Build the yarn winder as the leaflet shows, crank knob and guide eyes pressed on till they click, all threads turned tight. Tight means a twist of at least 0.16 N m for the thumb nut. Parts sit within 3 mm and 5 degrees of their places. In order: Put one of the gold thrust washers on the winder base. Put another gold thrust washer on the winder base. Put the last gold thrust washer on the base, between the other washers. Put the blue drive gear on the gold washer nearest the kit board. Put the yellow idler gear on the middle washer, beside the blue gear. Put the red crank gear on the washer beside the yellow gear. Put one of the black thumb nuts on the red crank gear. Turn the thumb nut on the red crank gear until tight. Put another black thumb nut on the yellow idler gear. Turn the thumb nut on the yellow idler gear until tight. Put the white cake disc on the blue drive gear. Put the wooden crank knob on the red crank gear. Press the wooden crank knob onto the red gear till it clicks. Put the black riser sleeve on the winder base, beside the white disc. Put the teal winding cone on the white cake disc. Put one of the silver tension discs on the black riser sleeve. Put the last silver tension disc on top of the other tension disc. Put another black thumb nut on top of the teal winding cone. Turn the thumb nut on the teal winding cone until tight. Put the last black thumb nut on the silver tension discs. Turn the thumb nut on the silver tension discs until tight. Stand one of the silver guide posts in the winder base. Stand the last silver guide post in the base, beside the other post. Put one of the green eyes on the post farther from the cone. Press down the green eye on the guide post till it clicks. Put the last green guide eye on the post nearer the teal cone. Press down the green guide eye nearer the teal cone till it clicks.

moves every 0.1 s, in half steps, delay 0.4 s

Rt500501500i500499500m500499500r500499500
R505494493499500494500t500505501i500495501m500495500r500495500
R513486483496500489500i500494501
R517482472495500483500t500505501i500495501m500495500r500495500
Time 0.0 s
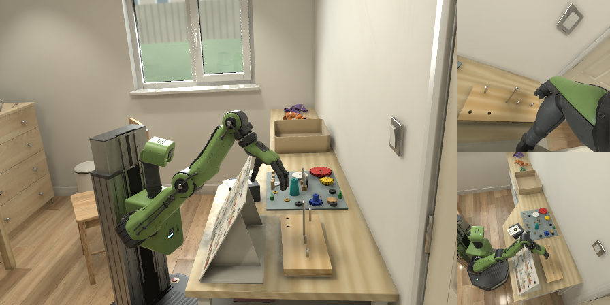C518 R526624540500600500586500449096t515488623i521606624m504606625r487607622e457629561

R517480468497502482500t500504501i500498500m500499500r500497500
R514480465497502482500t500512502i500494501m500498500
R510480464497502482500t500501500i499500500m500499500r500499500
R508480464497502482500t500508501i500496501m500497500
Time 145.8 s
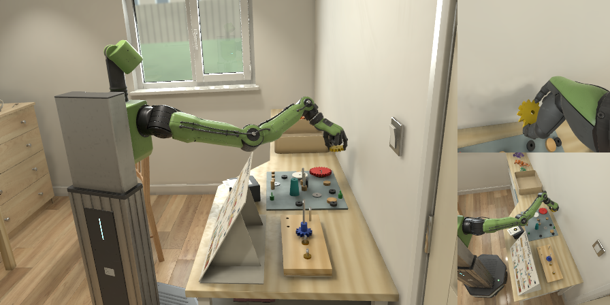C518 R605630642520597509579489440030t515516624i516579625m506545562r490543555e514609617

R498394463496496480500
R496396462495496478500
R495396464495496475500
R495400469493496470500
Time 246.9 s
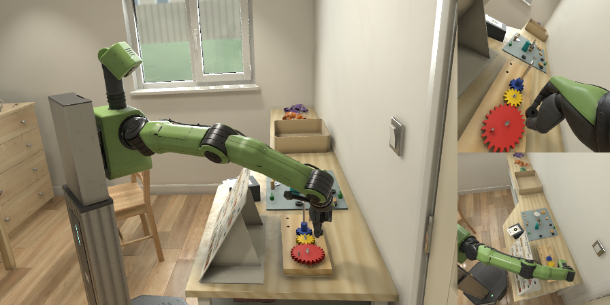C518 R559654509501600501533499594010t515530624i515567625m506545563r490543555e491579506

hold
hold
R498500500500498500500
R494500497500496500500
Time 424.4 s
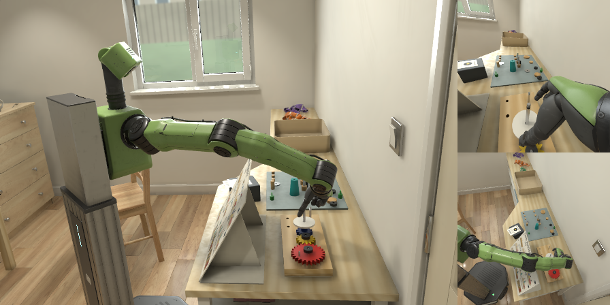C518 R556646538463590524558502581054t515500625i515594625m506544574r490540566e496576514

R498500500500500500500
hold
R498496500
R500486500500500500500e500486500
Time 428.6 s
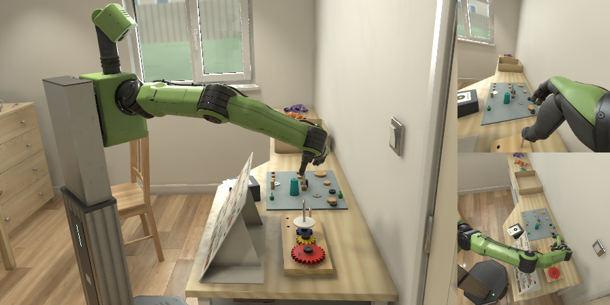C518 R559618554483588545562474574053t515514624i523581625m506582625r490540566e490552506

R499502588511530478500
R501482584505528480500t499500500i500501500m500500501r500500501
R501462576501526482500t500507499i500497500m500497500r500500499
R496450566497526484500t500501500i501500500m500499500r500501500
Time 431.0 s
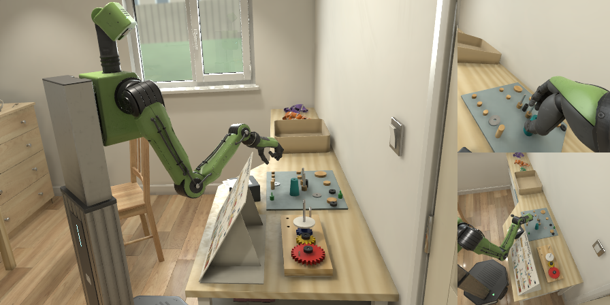C518 R537644638514597522591479535030t515524625i524570625m506570625r490540567e460632574

R498544502492498508500
R496528498
R498514498
R498504498500500500500
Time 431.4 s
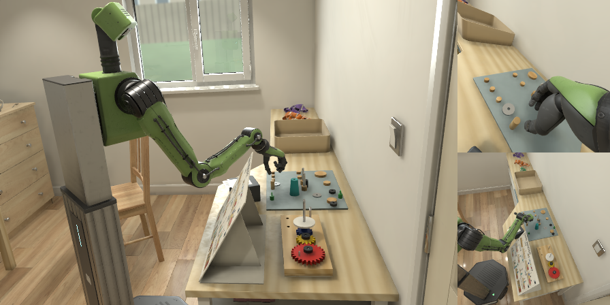C518 R539658645500599512591495540030t515524625i524570625m506570625r490540567e463630581

R500500500
hold
R498506504500498500500
R496518508498496500500
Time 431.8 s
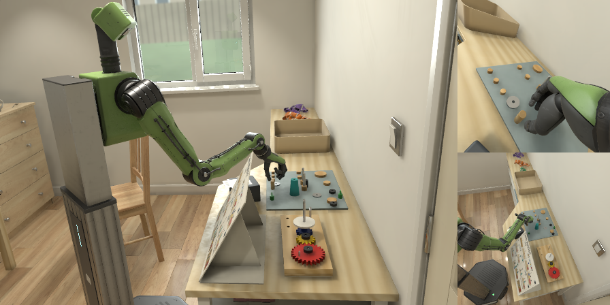C518 R539664645496600508591500541030t515524625i524570625m506570625r490540567e463629583

R494526512498494500500
R494528514500494500500
R492524512
R494520508500498500500
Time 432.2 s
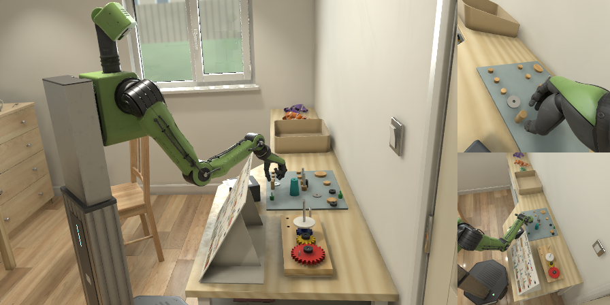C518 R538665645496600508591500542030t515524625i524570625m506570625r490540567e463629583

R496512504500498500500
hold
R500500502
Rt500506500i500496500m500496500
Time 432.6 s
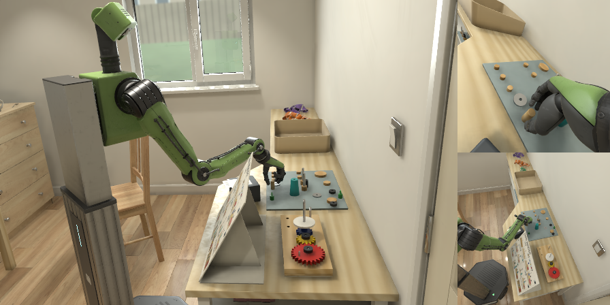C518 R537671648496600508589500545030t515524625i524570625m506570625r490540567e462629584

hold
Rt500506500i500495500m500496500
Rt500505500i500495500m500496500
Rt500504500i500495500m500496500
Rt500505500i500495500m500496500
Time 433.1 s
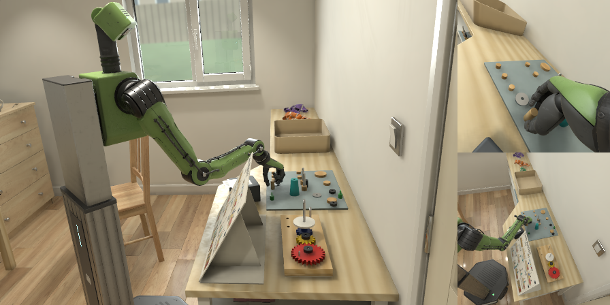C518 R537672648496600508589500546028t515526625i524569625m506569625r490540567e462629585

Rt500505500i500495500m500495500
Rt500500499i500497500m500495500
Rt500505498i499498499m500498499r500500499
Rt501513496i499496498m500497498r500500497
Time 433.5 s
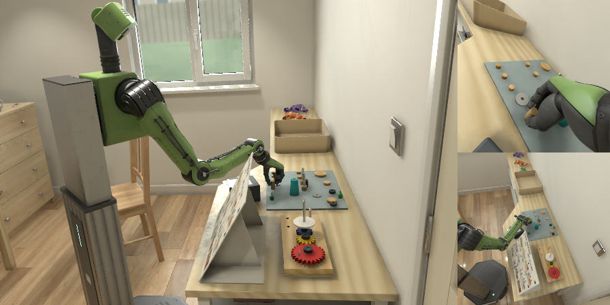C518 R537672648496600508589500546014t515533625i524562625m506563625r490540567e462629585

Rt501517495i499495498m500496497
Ri499494498m500494497r500500497
Ri498492497m500492496r500500497
R500494500r500500497
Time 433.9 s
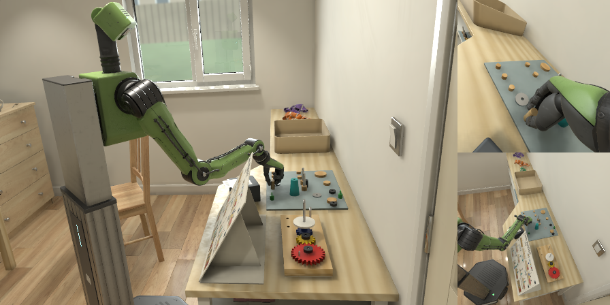C518 R537672648496600508589500546012t515533625i524559626m506560626r490540566e462629585

R500486500t501515495r500500497
R500476500r500500497
R500472500
R500480500t502516494r500501497
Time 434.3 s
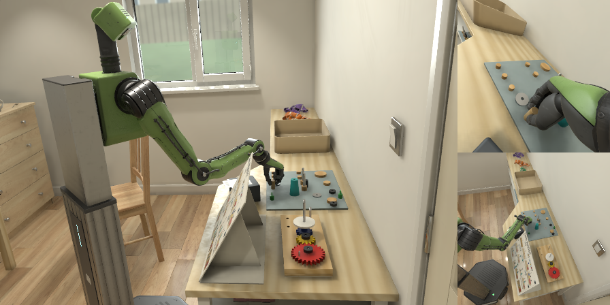C518 R537672648496600508589500546010t515536624i524560625m506562625r490540562e462629585

hold
hold
R500496498502500498500m499492497r500501499
R493474484506500490500
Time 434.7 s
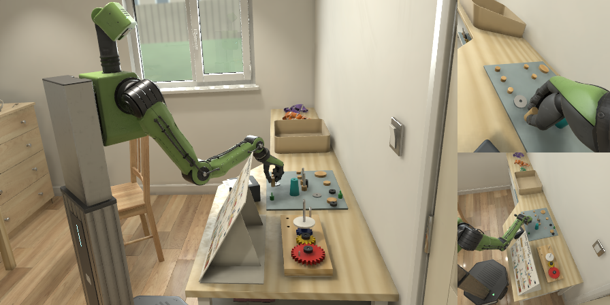C518 R537668648496600507589500546010t515536624i523560625m506561625r490540559e462629585

R489448468509500482500
R482426455511500476500
R480414447513500472500
R480410441513500468500
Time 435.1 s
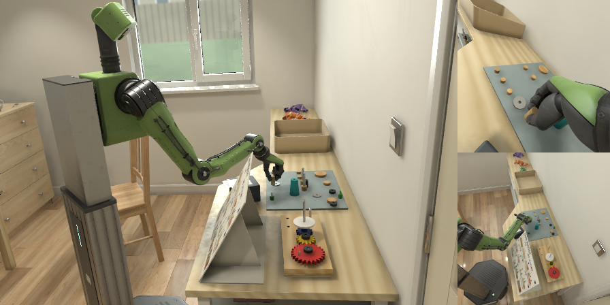C518 R537666648497600508589499546009t515536624i523560625m506561625r490542556e461630583

R484410437513500468500
R490412432511502468500
R498414430511502468500
R510420428509502466500
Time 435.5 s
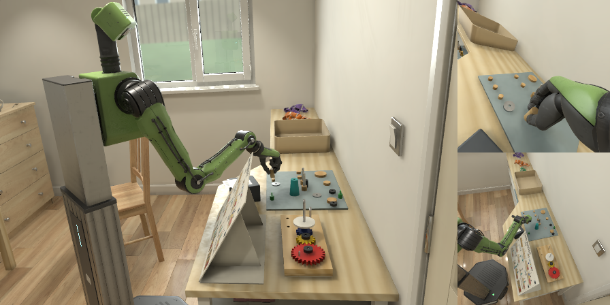C518 R535653640512598515588482545009t515536624i523560625m505561625r490542556e456634574

R519426425507500468500
R529436425505498470500
R538448429503494474500
R546462434501492480500
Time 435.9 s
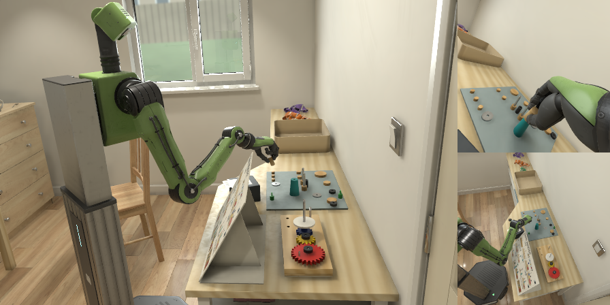C518 R533632625537590524580456541009t515536624i523560625m505561625r490542556e456634549

R550474438500490486500
R556484440496488490500
R560494442494484494500t501515495r500501500
R562508440494482500500
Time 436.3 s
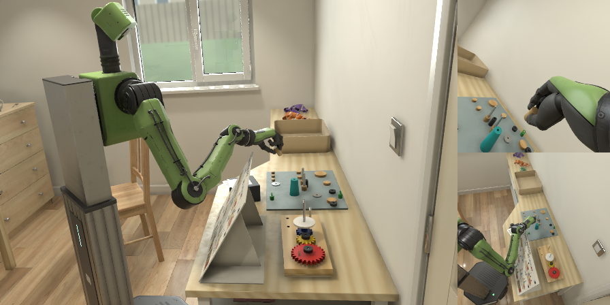C518 R539621612553580528569441541009t515536624i523560625m505561625r490542556e463624528

R562520434492480506500
R556528428490478512500
R549532424490478514500
R539536421493478516500
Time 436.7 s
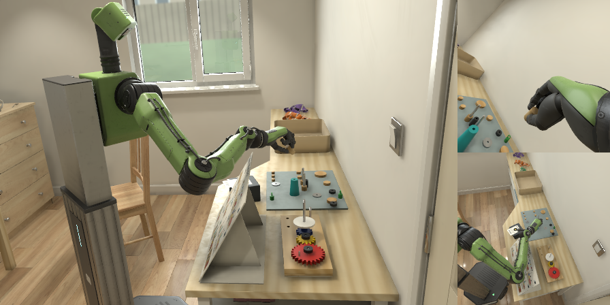C518 R550617599556577531561437548009t515536624i523560625m505561625r490542556e474599507

R531536415493480518500
R521536405491480520500
R513534400489482520500
R504532396489484520500
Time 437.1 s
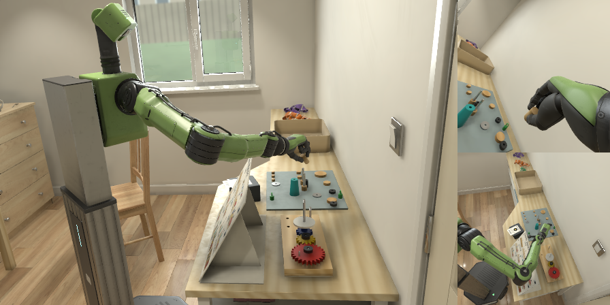C518 R561622585545583534557444561009t515536624i523560625m505561625r490543556e481575500

R496530394489486520500
R488528394489488520500
R482528397487492518500
R477530399487494518500
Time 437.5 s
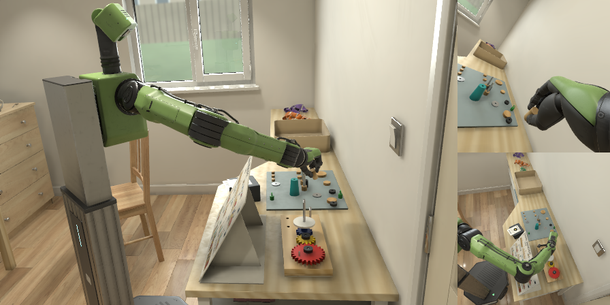C518 R566630566529589534554455571009t515536624i523560625m505561625r490543556e484565500

R471530401485496517500
R467532403485496517500
R465534405482500515500
R461538409482502515500
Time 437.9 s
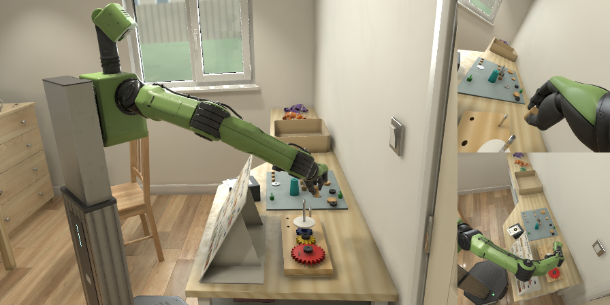C518 R563636544514595529553469579009t515536624i523560625m505561625r490543556e486561501

R461540415482506513500
R466540427484508511500
R470538441486510506500t500515495
R477534457490512504500
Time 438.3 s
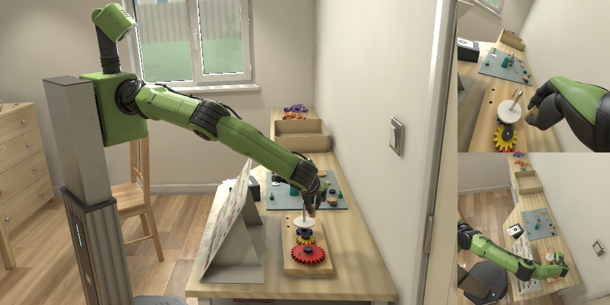C518 R557643523502598519554483582009t515536624i523560625m505561625r490543556e486561501

R481532469494514504500
R489520484496510502500
hold
hold
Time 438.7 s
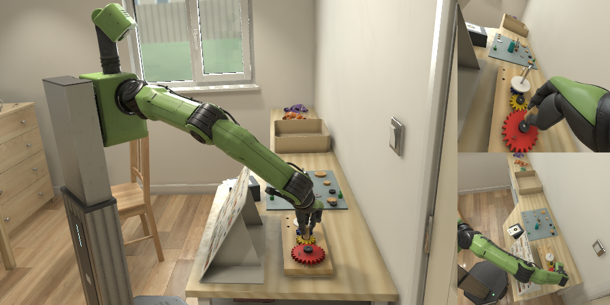C518 R549651508496600508559496581009t515536624i523560625m505561625r490543556e484563500

hold
hold
hold
R496500500500496500500
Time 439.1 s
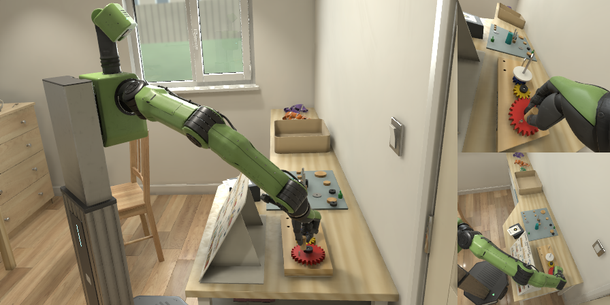C518 R547655503495600506565499576009t514536624i523560625m505561625r490543556e482564498

R490502498498492500500
R488502498498488500500
R488502498498488498500
R492504500
R494506500
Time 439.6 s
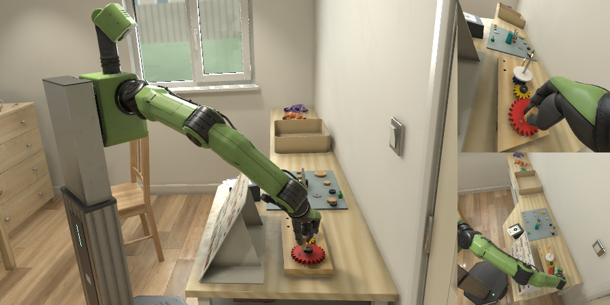C518 R546656503495600505563499578009t514536624i523560625m505561625r490543556e482564498

R496506500500504500500
R498506500
R498506500500506500500
hold
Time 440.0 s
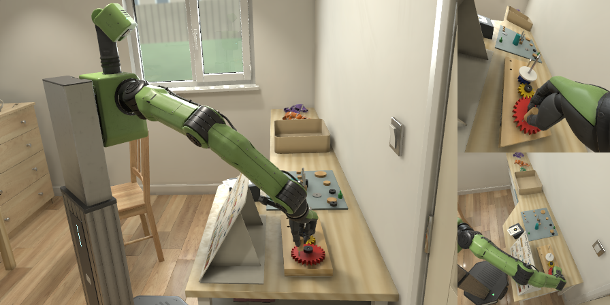C518 R544656503495600504558500581009t514536624i523560625m505561625r490543556e482564498

R500504500500504500500
R500504502500504500500
R500506502500506500500
R500506500500506500500t502515495m500491496
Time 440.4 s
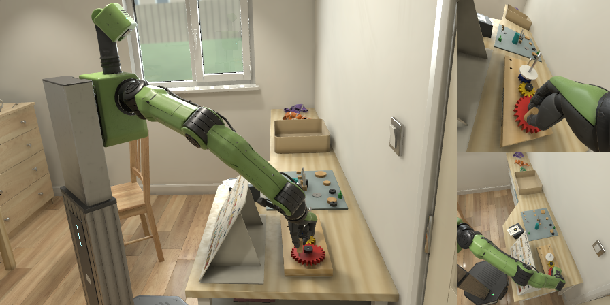C518 R544658503495600504560500580009t514536624i523560625m505561625r490543556e481565498

R500508500500508500500
R500510500500510500500
R498512502500510500500
R498512500500510500500
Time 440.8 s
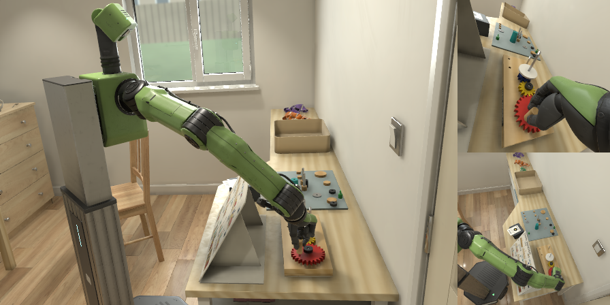C518 R544659503495600504563500578009t514536624i523560625m505561625r490543556e481565497

hold
R500502500
hold
hold
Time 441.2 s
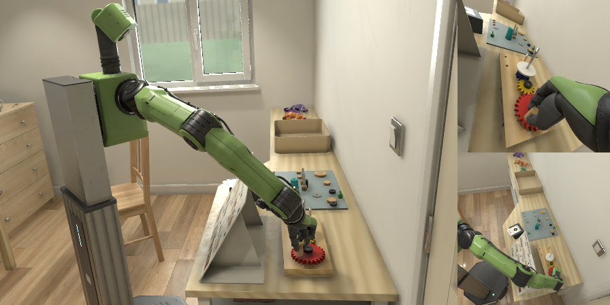C518 R544661503495600504567500574009t515536624i523560625m505561625r490543556e480566497

Rt501508498i500496499m500496499
Rt499500500i500500501m500500501
Rt500499500i500502500m500502500
Rt500498500i499503500m500503500
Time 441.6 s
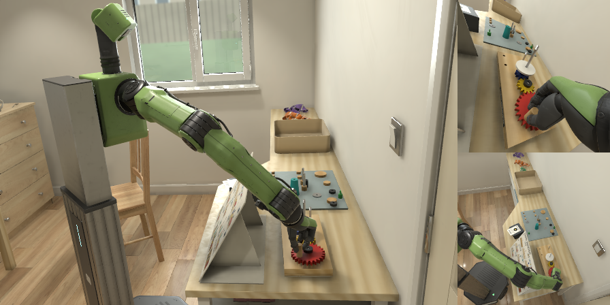C518 R544662503495600505569500572009t515536624i523559625m505561625r490543556e479566496

Rt500497499i500504499m500504499
Rt500493500i500506500m500505500r500499502
Ri500504500r500499505
Rm501501500r500499505
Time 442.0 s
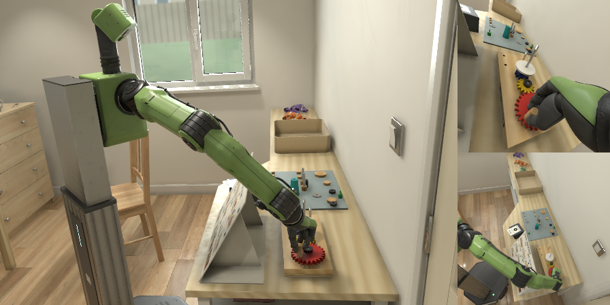C518 R544661503495600505569500572012t515534625i524560626m505562625r490543556e479566496

R500492500500494500500m501499500r500499506
R500476500500480500500r500499505
R500462500500470500500r500499504
R500456500500466500500
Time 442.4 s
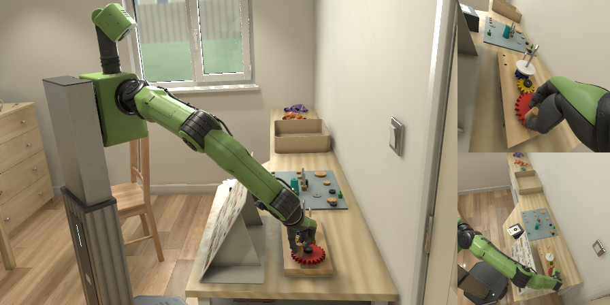C518 R544662503495600504569500572024t515528624i523566625m505567625r490542558e479566496

R500464502500472500500
R500480502500484500500
hold
hold
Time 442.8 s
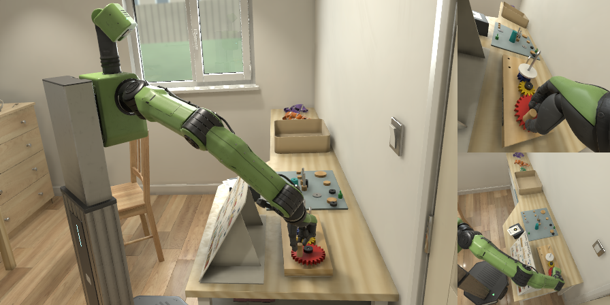C518 R544658503495600504561500580025t515527625i523567625m506566625r490541565e481565498

hold
hold
Rt501500500i501501500
Rt515506500i501511502m500506502r500499502
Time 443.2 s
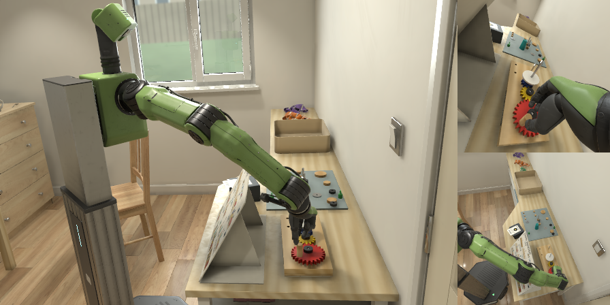C518 R544653503495600503549500587025t515527625i523567625m506566625r490541566e483563499

Rt539523492i503536498m500519505r500499516
Rt549542477i503559485m500551500r497525548
Rt535556462i502560473m498575479r493577546
Rt503557456i500535480m498562473r493598516
Rt492536470i499515488m498533478r496575487
Rt489517487i500505494m499505495r499532482
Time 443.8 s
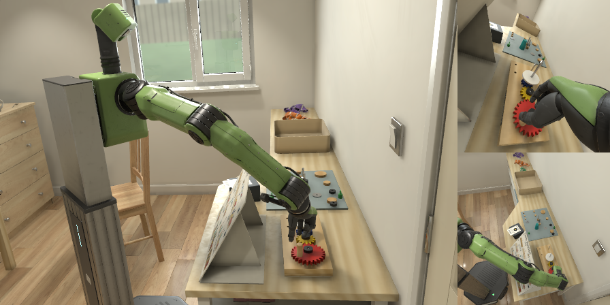C518 R544653503495600503550500587031t543539622i526591626m506580629r490538577e483563499

Rt495502500i497493507m499491508r500510491
Rt496487509i491463523m499451521r501480512
Rt489472513i491430527m500410501r504429514
Rt478459508i495424514m502412466r507404480
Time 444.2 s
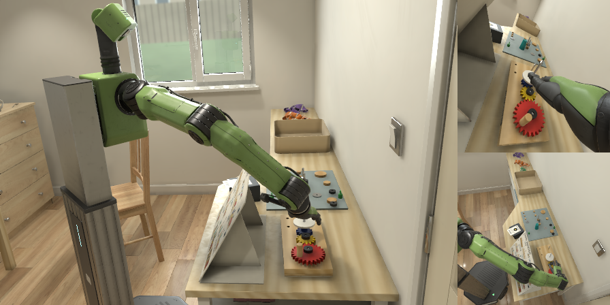C518 R544653503495600503550500587030t561600576i526639602m504651605r483637606e483563499

Rt470457497i499444500m503446452r506427453
Rt477469494r504471453
Rt488484494r501496478
Rt493493498m500500494r500500492
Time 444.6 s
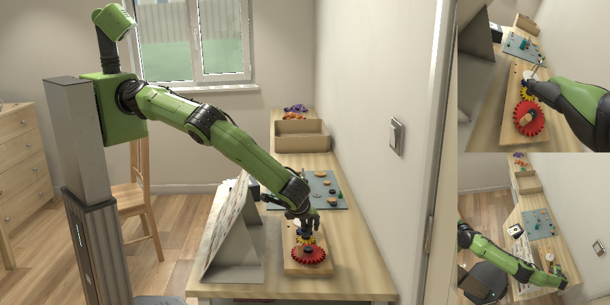C518 R544653503495600503550500587000t551583587i517589628m503576620r485591620e483563499

R498500500502502500500t497497498
R498502498508506496500t497498499i500499500
R500504496514512494500i500499500
R500506496518514489500
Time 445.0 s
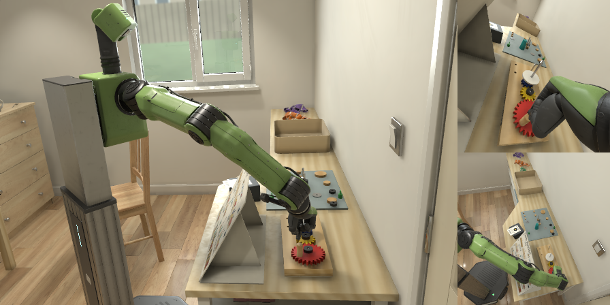C518 R544653503495600503550500587000t524547582i517549625m506543578r490540568e483563499

R498508496520514489500
R498508496522514487500
R498508496522512487500
R498508496522510487500i500501500
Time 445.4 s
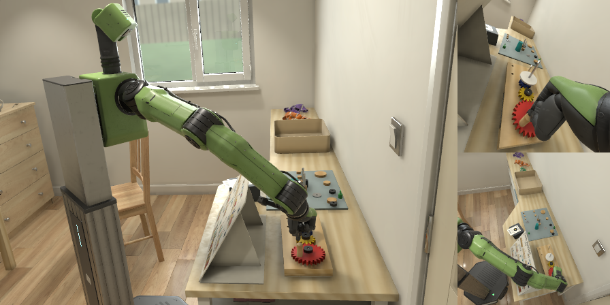C518 R544654503499599512555491583000t521544580i517548624m506544574r490540566e480567497

R498508496520510487500
R500510498512508492500i500501500
R500510500506506496500
R500508502500504498500i500502501
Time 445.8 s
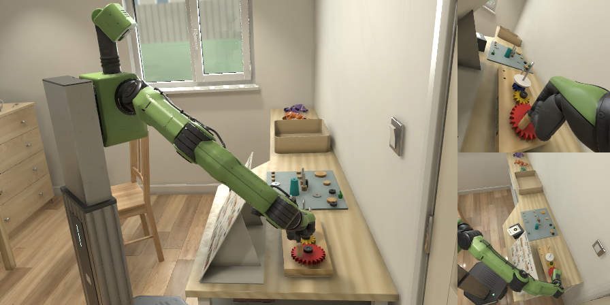C518 R544655502508597524560476576000t521544580i517547624m506544574r490540566e475574495

R500508500500504500500
R498510500500504500500
R498514498500504500500i499503501
R500516498500504500500
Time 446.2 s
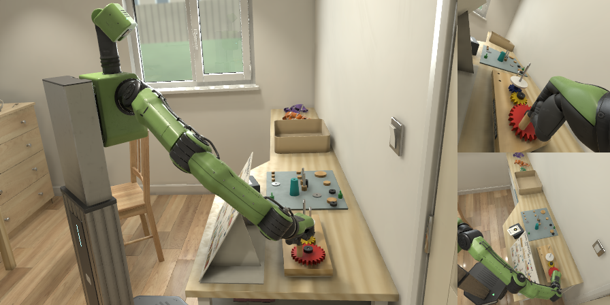C518 R544657502515594531563467571000t521544580i518545624m506544574r490540566e471581494

R500516498
R500518498i499503501
R500518498498502502500i499503501
hold
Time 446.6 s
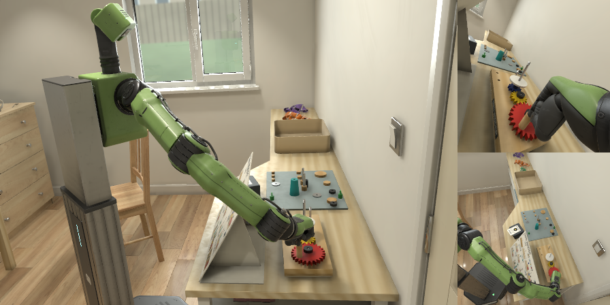C518 R544657502516594531564466569000t521544580i518546624m506544574r490540566e471581494

Ri499504501
hold
hold
R504512500
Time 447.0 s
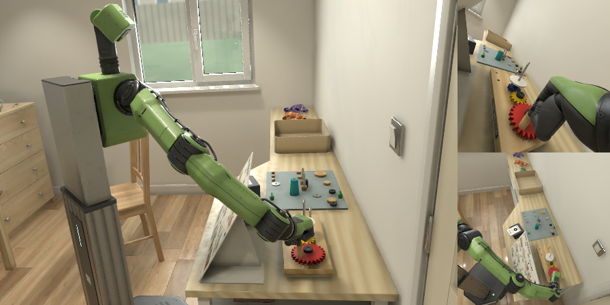C518 R544657502516594531565466569000t521544580i517547624m506544574r490540566e471582495

R506508500498500500500
Ri499505502
hold
hold
hold
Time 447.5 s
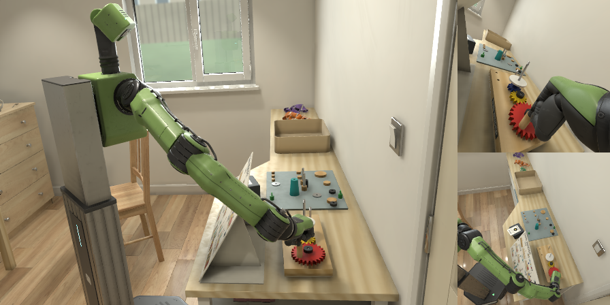C518 R544658502516594531565467568000t521544580i518546624m506544574r490540566e471582494

R502506500498500500500i498507502
R504502500498498500500
R504498502498496500500
R504496504496494502500i498507502
R500496508490492504500i499506502
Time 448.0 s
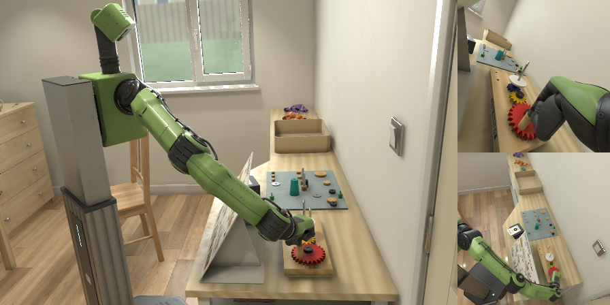C518 R544657502516594531564467569000t521544580i518546624m506544574r490540566e471581495

R498496510484488507500i499503501
R498496510480486507500i501494498
R500496510480486507500i501493498
R500498510482486507500i501494498
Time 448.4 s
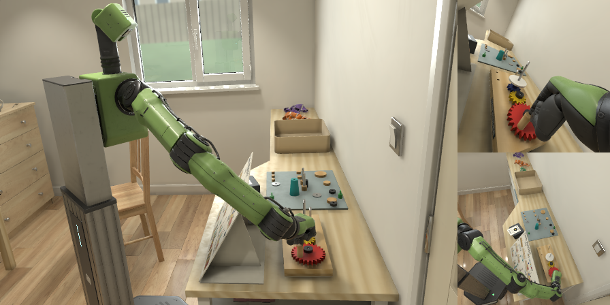C518 R545657502514595529562469572000t521544580i516554626m506544574r490540566e472579494

R498498512482486507500
R498500514484486505500
R499504516486488502500i500498500
R498510514492496502500
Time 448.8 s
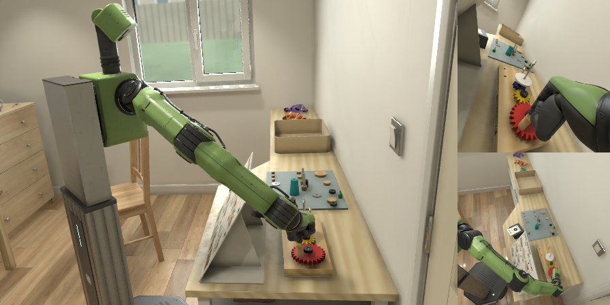C518 R545656503509598519557480579000t521544580i517550625m506544574r490540566e475573495

R498514510498504500500i500499500
R498514500500510500500i500501500
R500512490500512500500
R503506482500514500500
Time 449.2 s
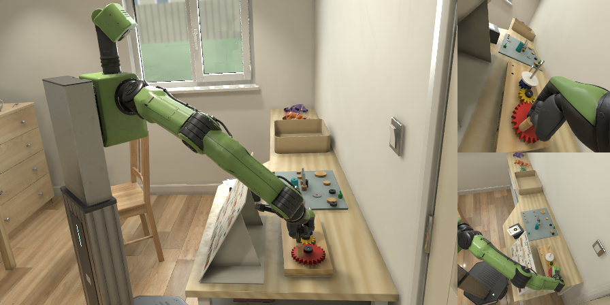C518 R544657506504600508550491586000t521544580i517548624m506544574r490540566e479567497

R505502478500514500500
R509500480500514500500
R511500482500514500500
R511500484500514500500
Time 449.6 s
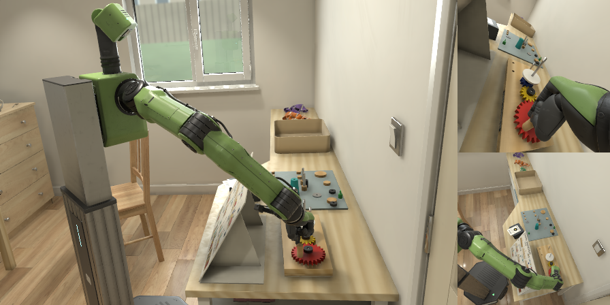C518 R544659506504600507554492584000t521544580i518546624m506544574r490540566e479568496

R510500488500512500500i499503501
R510500492500510500500
R508500494500510500500
R508500496500508500500i499504501
